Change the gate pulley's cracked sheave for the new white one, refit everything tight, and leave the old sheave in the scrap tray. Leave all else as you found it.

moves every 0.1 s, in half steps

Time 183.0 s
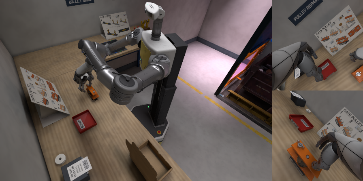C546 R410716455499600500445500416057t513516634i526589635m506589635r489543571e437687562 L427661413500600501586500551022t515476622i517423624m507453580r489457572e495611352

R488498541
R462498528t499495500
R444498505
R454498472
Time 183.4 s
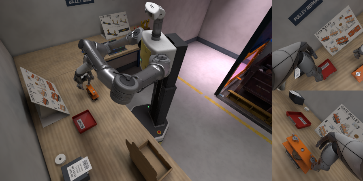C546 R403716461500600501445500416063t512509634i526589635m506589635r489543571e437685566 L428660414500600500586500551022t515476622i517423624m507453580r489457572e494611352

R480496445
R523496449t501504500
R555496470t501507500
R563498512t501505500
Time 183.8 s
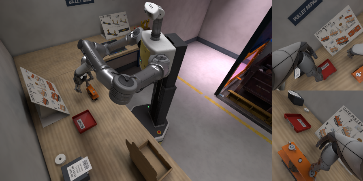C546 R405716452500600501445501416060t512512634i525589635m506589635r489543571e435686557 L427661413500600500586500551022t515476622i517423624m507453580r489457572e494611352

R544498547
R500498558
R461500547e498478539
R443500512t499496500
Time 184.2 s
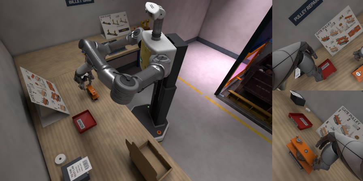C546 R407715461499600500445500416059t513514634i525589635m506589635r489543571e437686566 L428660414500600500586500551022t515476622i517423624m507453580r489457572e495611352

R447498471
R484498447
R523496445
R553496475t501505500
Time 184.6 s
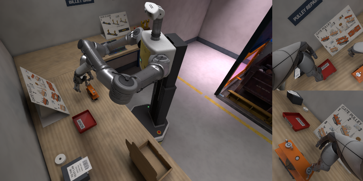C546 R401716453500600501445501416063t512510634i525589635m506589635r489543571e434684558 L427661414500600500586500551022t515476622i517423624m507453580r489457572e494611352

R564494510t501505500
R540496545
R500500563
R462500546t499496501
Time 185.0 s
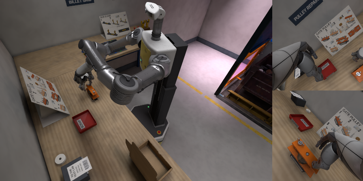C546 R409715459499600500445500416055t513518634i525589635m506589635r489543571e437686565 L428660413500600501586500551022t515476622i517423624m507453580r489457572e495611352

R439500514t499495501
R449498472t500498500
R479496445t500501500
R521496448
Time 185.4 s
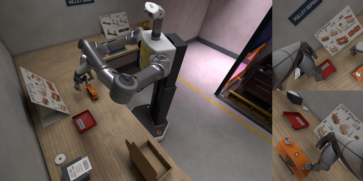C546 R400715455500600501445501416065t512508634i525589635m506589635r489543571e435684560 L427661414500600500586500551022t515476622i517423624m507453580r489457572e494611352

R555496470t501506500
R562496511t501505500
R544498547t500502500
R502498559
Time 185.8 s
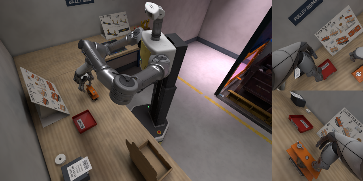C546 R410715456499600501445500416055t513517634i525589635m506589635r489543571e437687562 L428661413500600501586500551022t515476622i517423624m507453580r489457572e495611352

R462500548t499497500
R443500512t499496500
R444498474t500498499
R481496448
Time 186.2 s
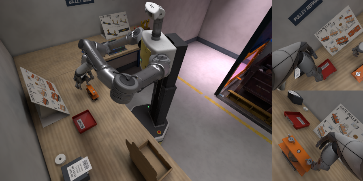C546 R400715459500600501445501416063t512510634i525589635m506589635r489543571e435684563 L427661414500600500586500551022t515476622i517423624m507453580r489457572e494611352

R521496444
R552496472t501505500
R565496508t501505500e509512513
R544498542t500502501
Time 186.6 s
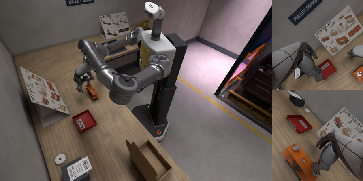C546 R408715453500600501445500416059t513514633i525589635m506589635r489543571e435686559 L427661413500600501586500551022t515476622i517423624m507453580r489457572e494611352

R505500561t500500501
R467500544t500499500
R451500518t500499500
R491500518
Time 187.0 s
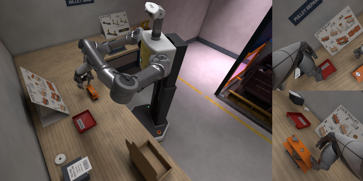C546 R403715461500600500445500416059t512513634i525589635m506589635r489543571e436684566 L427660414500600500586500551022t515476622i517423624m507453580r489457572e494611352

R541500530
R543498526
hold
hold
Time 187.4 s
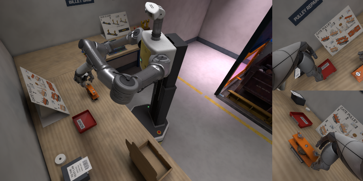C546 R409715466499600500445500416060t512513634i525589635m506589635r489543571e439686571 L428660414500600500586500551022t515476622i517423624m507453580r489457572e495611352

hold
hold
hold
Rt501503500i500496500m500497500
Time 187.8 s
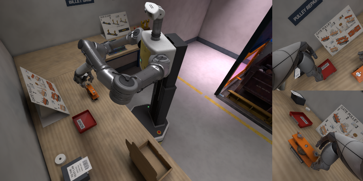C546 R409715465500600501445500416060t512513634i525589635m506589635r489543571e439686571 L427661414500600500586500551022t515476622i517423624m507453580r489457572e494611352

Rt501507500i500493500m500493500
Rt502509500i500490500m500490500
Rt502510500i500490500m500489500
Rt502510500i500490500m500490500
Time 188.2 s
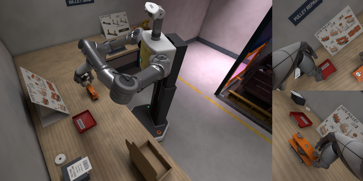C546 R409715466500600501445500416040t514522634i526578635m506578635r489543571e439686571 L427661414500600500586500551022t515476622i517423624m507453580r489457572e494611352

Rt502510500i500490500m500490500
R504498502t502510500i500489500m501490500
Rt501509500i500495500m500495500
Rt500503500i500495500m500495500
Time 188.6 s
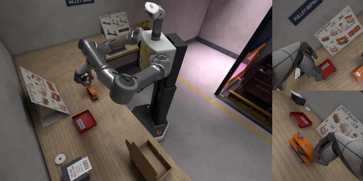C546 R409715466500600501445500416015t516535634i526566636m507566635r489543571e439686571 L427661414500600500586500551022t515476622i517423624m507453580r489457572e494611352

hold
Rt500502499i500498499m500498499r500500499 L502498501
Rt501508497i499497498m500498498r500500497
R502496501t500504499i499499499m500500499r500500497
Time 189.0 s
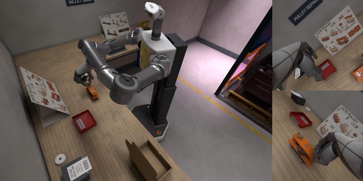C546 R409715466500600501445500416012t516536634i526564635m507563635r489543570e439686571 L427661414500600500586500551022t515476622i517423624m507453580r489457572e494611352

R502492501t500504500i500498500m500499500r500500497
R502486501t500504499i500496499r500500497
R502480501t500506498m500498499r500500497
R498474504t500506498m500497499r500500497
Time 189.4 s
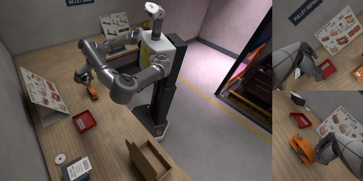C546 R409712466500600500445500416011t516537634i526564635m507563635r489543566e438684571 L427661414500600500586500551022t515476622i517423624m507453580r489457572e494611352

R496466509t500507498i499496499r500501497
R480470530t500507498r500501497
R458484562t500507498i499495499
R449506575t500507499m500497499r500501498
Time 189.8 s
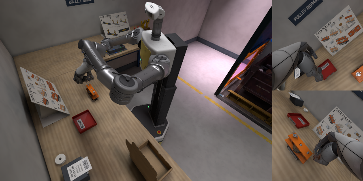C546 R404707473500600501445500416010t516537634i526564635m507563635r489544562e438679577 L427661413500600501586500551022t515476622i517423624m507453580r489457572e494611352

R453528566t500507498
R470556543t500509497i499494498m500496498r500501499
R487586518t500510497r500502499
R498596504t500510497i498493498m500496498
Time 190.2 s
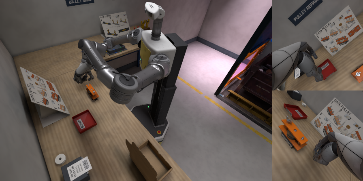C546 R397720483500600500445500416010t516537634i526564635m507562634r489546561e443683585 L427660414500600500586500551022t515476622i517423624m507453580r489457572e494611352

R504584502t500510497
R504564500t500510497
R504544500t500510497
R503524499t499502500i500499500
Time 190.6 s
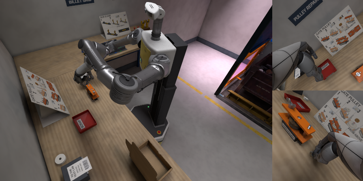C546 R397734483500600500445500416000t518546631i524558634m507559633r489547560e448690584 L427660414500600500586500551022t515476622i517423624m507453580r489457572e494611352

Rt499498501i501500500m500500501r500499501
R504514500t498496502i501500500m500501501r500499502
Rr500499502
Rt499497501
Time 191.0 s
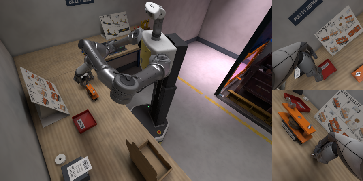C546 R396734483499600500445500416000t518547631i525559634m507560634r489546562e448690583 L427660414500600500586500551022t515476622i517423624m507453580r489457572e494611352

R504510502t498494502i500502501m500502501r500499501
R502500501t496483504i501513502m500513502r500499504
R502494501t495471503i500522501m500524501r500499506
R502490501t495468502i499521500m500524500r500499506
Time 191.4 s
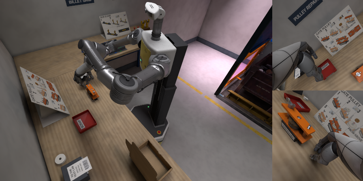C546 R396733483500600501445500416024t516533634i526572636m507574636r489545566e447690583 L427661414500600500586500551022t515476622i517423624m507453580r489457572e494611352

R504488502t496475500i499516499m500515500r500499505
R504484502t498491500
R503480499
R503476499t500502500
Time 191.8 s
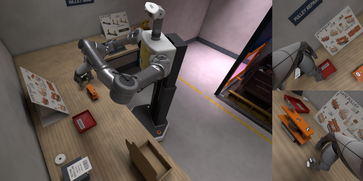C546 R396731483500600500445500416061t512512634i525588635m507588635r489544571e447688584 L427660414500600500586500551022t515476622i517423624m507453580r489457572e494611352

R502474501
R500470500
R502476501
R502488501
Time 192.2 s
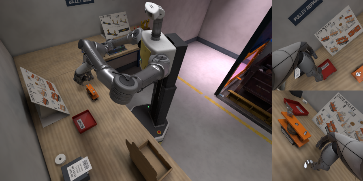C546 R396725483500600500445500416059t512513634i525588635m507588635r489544571e445686584 L427660414500600500586500551022t515476622i517423624m507453580r489457572e494611352

hold
hold
hold
R498500486500522500500
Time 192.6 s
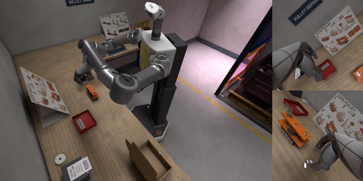C546 R396725483500600500445500416059t512513634i525588635m507588635r489544571e445686584 L427661414500600500586500551022t515476622i517423624m507453580r489457572e494611352

R494506472498542499500
R496522478500532500500
R499534488
R502530496
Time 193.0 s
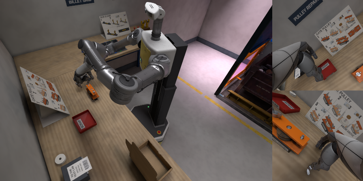C546 R395729478501600500429501429059t512513634i525588635m507588635r489544571e446693577 L427661413500600500586500551022t515476622i517423624m507453580r489457572e494611352

R502520501
R504510502
hold
hold
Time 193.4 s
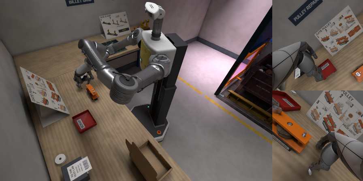C546 R395732478500600501429500429060t512512634i525588635m507588635r489544571e447694577 L427660414500600500586500551022t515476622i517423624m507453580r489457572e494611352

hold
R501502498
R503500495t500501500
R505500494
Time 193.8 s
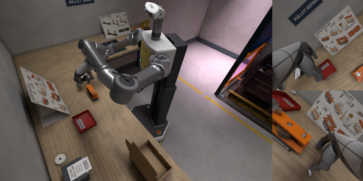C546 R395732478500600501429501429061t512512634i525588635m507588635r489544571e447694576 L427661414500600500586500551022t515476622i517423624m507453580r489457572e494611352

R505500494t500502500
R505502494
R505502494t500502501e497498496
R505502494
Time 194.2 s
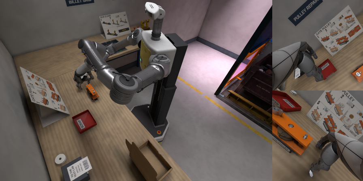C546 R396732477500600501429501429060t512512634i525588635m507588635r489544571e446694576 L427660414500600500586500551022t515476622i517423624m507453580r489457572e494611352

R505504494t500502500
R505506494t500502500
R505506494
R503506495
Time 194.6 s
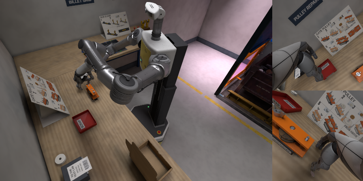C546 R396732475500600501429501429057t513515634i525588635m507588635r489544571e446694574 L427661414500600500586500551022t515476622i517423624m507453580r489457572e494611352

R502506496
R504500496t500499500
R505498494t500499500
R505498494t500498500
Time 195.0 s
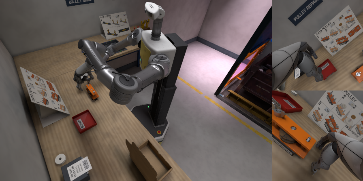C546 R397733474500600500429500429058t513514634i525588635m507588635r489544571e446695573 L427661414500600500586500551022t515476622i517423624m507453580r489457572e494611352

R505500494
R504498496
R503496495
R504496493
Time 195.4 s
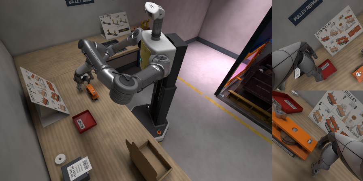C546 R397733472500600500429500429059t512513634i525588635m507588635r489544571e446695572 L427660414500600500586500551022t515476622i517423624m507453580r489457572e494611352

R505494494
R504476496
R506460505
R518464549
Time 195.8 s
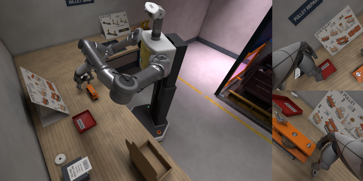C546 R398729472500600500429500429059t512513634i525588635m507588635r489544571e445694572 L427661414500600500586500551022t515476622i517423624m507453580r489457572e494611352

R529476586
R523488565
R510496525
R501500503
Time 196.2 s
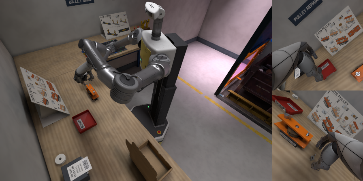C546 R402725484500600500429500429059t512513634i525588635m507588635r489544571e449692584 L428660414500600500586500551022t515476622i517423624m507453580r489457572e495611352

hold
hold
hold
hold
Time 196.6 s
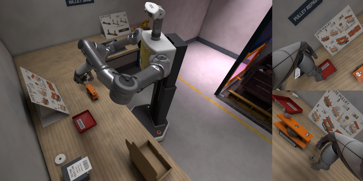C546 R402726483500600500429500429059t512513634i525588635m507588635r489544571e449692584 L427661414500600500586500551022t515476622i517423624m507453580r489457572e494611352

R503498504
hold
hold
hold
hold
